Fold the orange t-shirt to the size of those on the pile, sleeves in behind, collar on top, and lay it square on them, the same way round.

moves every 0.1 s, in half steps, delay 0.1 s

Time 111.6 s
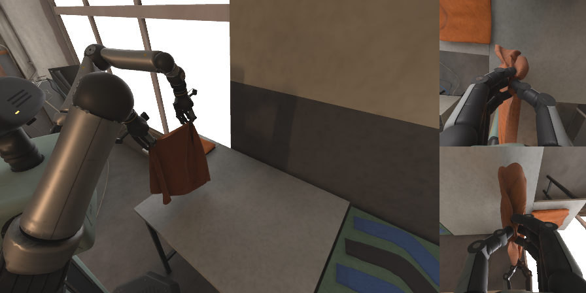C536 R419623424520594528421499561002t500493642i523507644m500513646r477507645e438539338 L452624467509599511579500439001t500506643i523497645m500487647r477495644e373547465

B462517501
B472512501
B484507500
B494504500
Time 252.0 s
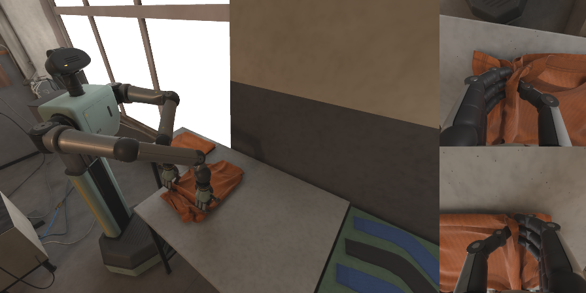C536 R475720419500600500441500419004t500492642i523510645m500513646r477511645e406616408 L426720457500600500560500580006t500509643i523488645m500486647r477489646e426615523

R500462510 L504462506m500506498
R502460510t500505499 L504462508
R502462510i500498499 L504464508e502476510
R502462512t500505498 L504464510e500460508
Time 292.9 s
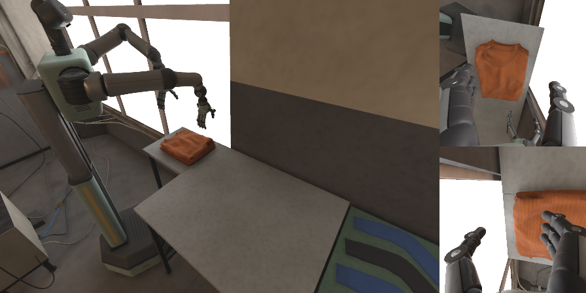C536 R474679559512598516442520421094t500443645i523555647m500555647r477557646e435578485 L406649586506600507559491580126t500576645i523426647m500426647r477426647e347543616

R496544490t500507500i500494500m500490500r500490500
R496544490500500500500t500507500i500492500m500495500r500489500
R494544490t500507500m500495500r500494500
R496544492t500507500i500493500m500495500r500495500
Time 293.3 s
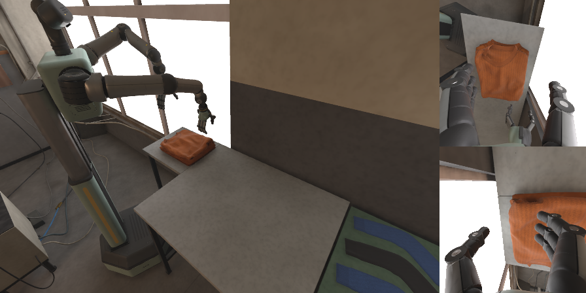C536 R473689558512598516442520421079t500450645i523548646m500547647r477546646e433584486 L406649586506600507559491580126t500576645i523426647m500426647r477426647e347543616

R496546492498500500500t500507500i500494500m500494500r500494500
R496544492t500508500i500492500m500492500r500491500
R494544492500500500500t500508500i500490500m500490500r500489500
R496538492t500508500i500489500m500489500r500489500
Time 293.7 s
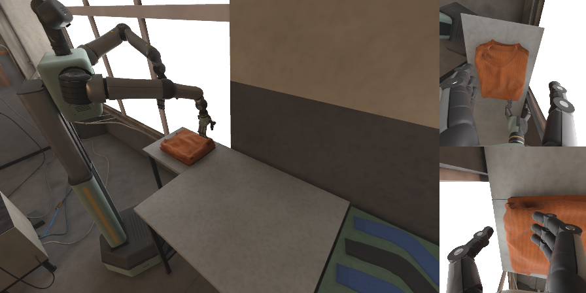C536 R473700557511598515442519421062t500458645i523539646m500538647r477537646e430591489 L406649586506600507559491580126t500576645i523426647m500426647r477426647e347543616

R496530494t500509500i500489500m500490500r500495500
R496522494t500511500i500489500m500495500r500495500
R496516496t500511500i500495500m500495500r500495500
R496514496t500505500i500496500m500495500
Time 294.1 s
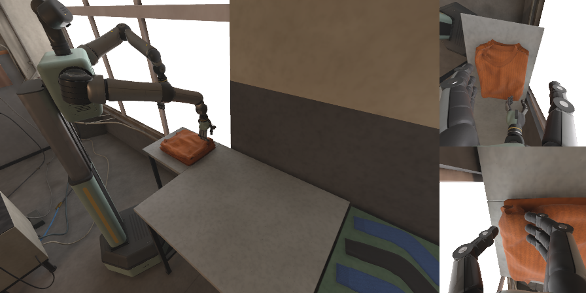C536 R473706556511598515442519421043t500468645i523527647m500529647r477530647e427596491 L406649586506600507559491580126t500576645i523426647m500426647r477426647e347543616

R498514496t500505500i500498500r500495500
R498516496t500503499i500497500m500498500r500499500
R496518496t500502500i500499500m500499500r500499500
R496520496t500502500i500499500m500499500r500499500
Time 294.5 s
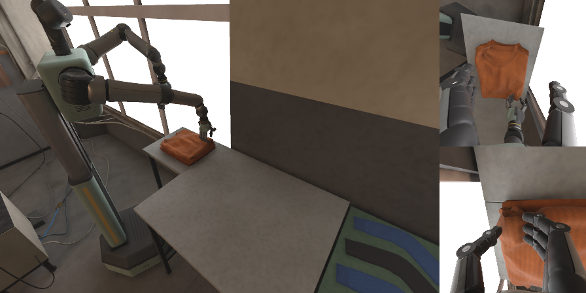C536 R473710556511598515442519421035t500472645i523525646m500526647r477527646e424599494 L406649586506600507559491580126t500576645i523426647m500426647r477426647e347543616

R498518496t500501500i500501500
R496516496
R496514494r500499500
R494514494
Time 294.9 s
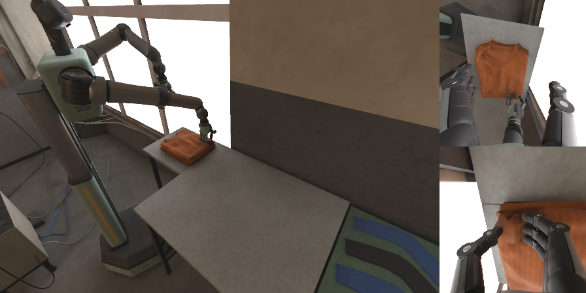C536 R473714556511598515442519421034t500473645i523525647m500525647r477525646e418604498 L406649586506600507559491580126t500576645i523426647m500426647r477426647e347543616

R494510494
R496506494e486512506
R496502494e496504500
R494500494i500499500r500501501
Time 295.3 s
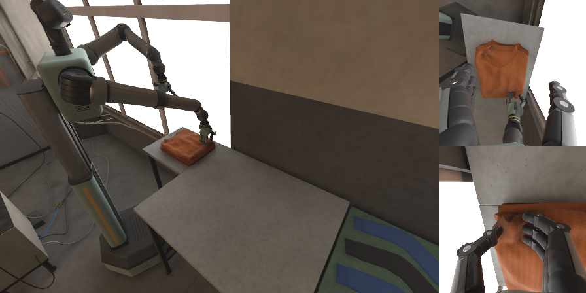C536 R473716556511598515442519421034t500473645i523526647m500525647r477524646e415606500 L406649586506600507559491580126t500576645i523426647m500426647r477426647e347543616

Rm500501500
Rr500502501
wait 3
R496494492r500503501
R496488492
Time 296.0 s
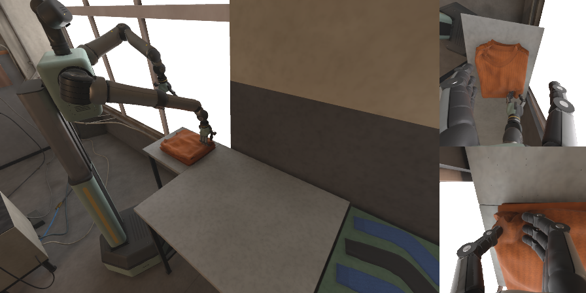C536 R473716556511598515442519421034t500473645i523525646m500525646r477524646e416606499 L406649586506600507559491580126t500576645i523426647m500426647r477426647e347543616

R496482492
R496472494
R496464496
R494460496r500500499
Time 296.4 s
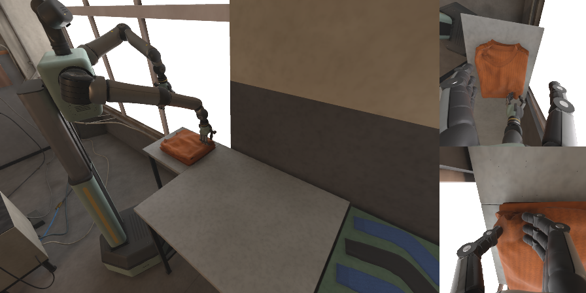C536 R473712556512598515442519421034t500473645i523525646m500525646r477526647e423600495 L406649586506600507559491580126t500576645i523426647m500426647r477426647e347543616

R494456494r500499500
R496452496t500498500i500502500m500502500r500501500
R496460496t500497500i500503500m500503500r500502500
R496466496t500498500i500502500m500501500r500501500
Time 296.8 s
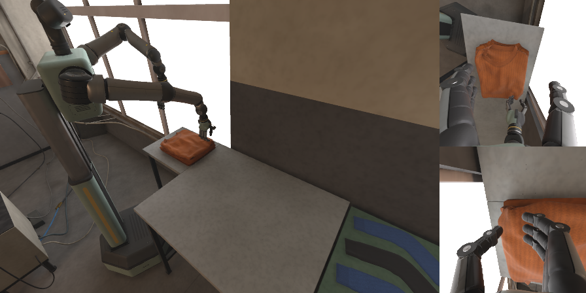C536 R473703556512598515442519421036t500473645i523525647m500526647r477526647e430592490 L406649586506600507559491580126t500576645i523426647m500426647r477426647e347543616

R494458494t500496500i500505500m500504500r500504500
R496448494t500498500i500502500m500501500r500501500
R494442492t500495500i500505500m500505500r500505500
R492442492t500498500i500501500m500501500r500501500
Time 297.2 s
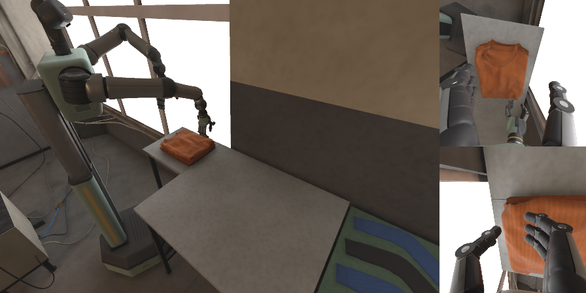C536 R472694556512598515442519421042t500470645i523529647m500529647r477529647e434584485 L406649586506600507559491580126t500576645i523426647m500426647r477426647e347543616

R492444490t500496500i500504500m500504500r500504500
R492444492t500498500i500501500m500501500r500501500e510474482
R490444488t500495500i500504500m500505500r500505500
R488446488t500498500i500501500m500501500r500502500
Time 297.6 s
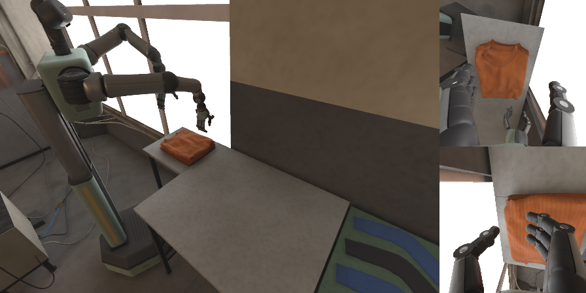C536 R471681554512598515442519421048t500466645i523532647m500532647r477532647e438577479 L406649586506600507559491580126t500576645i523426647m500426647r477426647e347543616

R486446486498500502500t500496500i500504500m500504500r500505500
R484446482t500499500i500502500m500501500r500501500
R482446482t500495500i500505500m500505500r500504500
R482448480t500498500i500502500m500502500r500501500
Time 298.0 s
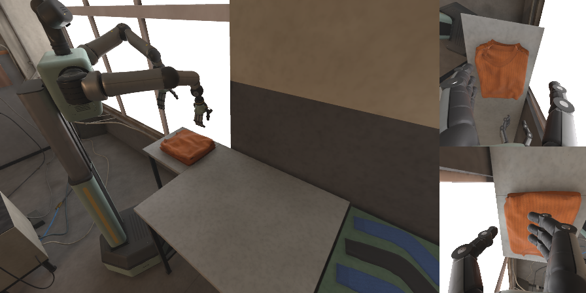C536 R468670551511598515441518421053t500464645i523535647m500535647r477535647e440570473 L406649586506600507559491580126t500576645i523426647m500426647r477426647e347543616

R480448478t500495500i500504500m500505500r500504500
R480450478498500502500t500499500i500501500m500501500r500501500
R484460482t500496500i500504500m500504500r500505500
R488472488t500493500i500507500m500507500r500507500
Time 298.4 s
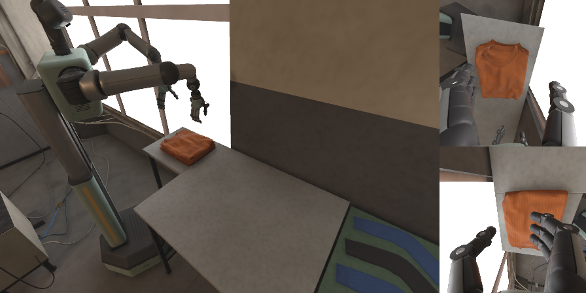C536 R465659547511598514441518421060t500460645i523538647m500538647r477538647e442564468 L406649586506600507559491580126t500576645i523426647m500426647r477426647e347543616

R492486492t500490500i500510500m500510500r500510500
Rt500488500i500511500m500511500r500511500
Rt500487500i500512500m500512500r500512500
Rt500487500i500512500m500512500r500512500
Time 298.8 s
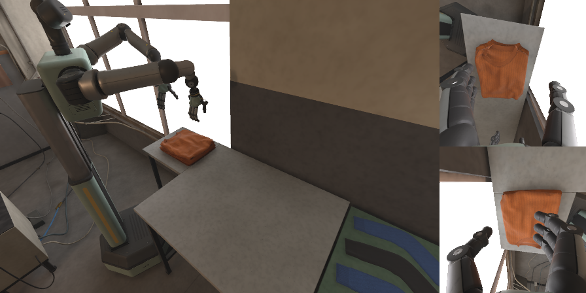C536 R464657546510599514441517421081t500450645i523549647m500549647r477549647e442563467 L406649586506600507559491580126t500576645i523426647m500426647r477426647e347543616

Rt500487500i500512500m500512500r500512500
Rt500488500i500512500m500511500r500511500
Rt500487500i500511500m500511500r500511500
Ri500510500m500510500r500511500
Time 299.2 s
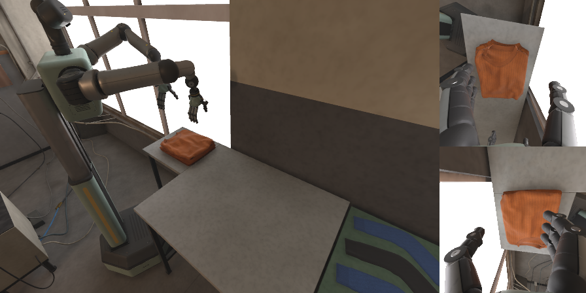C536 R464657546510599514441517421110t500436645i523564647m500563647r477563647e442563467 L406649586506600507559491580126t500576645i523426647m500426647r477426647e347543616

Rt500492501i500508500m500509500r500509500
Rt500494500
Rm500502500
Rt500498499
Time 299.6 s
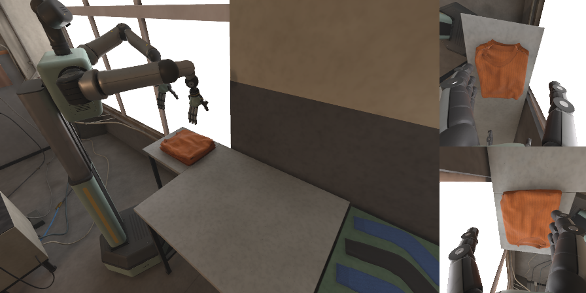C536 R464657546510599514441517421126t500426646i523574647m500574647r477574647e442563467 L406649586506600507559491580126t500576645i523426647m500426647r477426647e347543616

hold
hold
hold
hold
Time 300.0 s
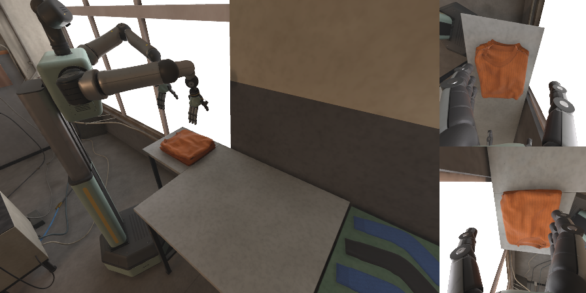C536 R464657546510599514441517421126t500425645i523574647m500574647r477574647e442563467 L406649586506600507559491580126t500576645i523426647m500426647r477426647e347543616

hold
hold
hold
hold
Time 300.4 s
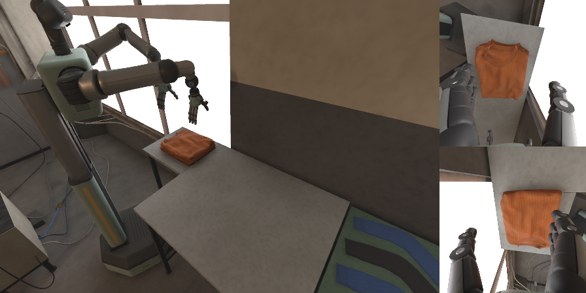C536 R464657546510599514441517421126t500425645i523574647m500574647r477574647e442563467 L406649586506600507559491580126t500576645i523426647m500426647r477426647e347543616

done
